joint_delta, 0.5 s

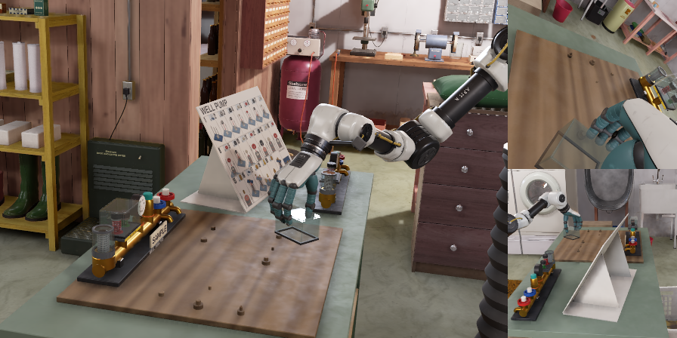R joints 24 32 86 26 -74 8, 546 -449 991, 0 0 -100, 99 -17 0, 49, tips 16 11 125, 20 76 125, 4 75 125, -13 75 121, -27 72 109. Torso joints 446. Base. Camera 1685 253 1482, -78 -56 -28, -60 80 4

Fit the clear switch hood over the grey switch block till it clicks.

R465545706456324705485t500530494i500482496m500491498r501496500l501499500 B500500500
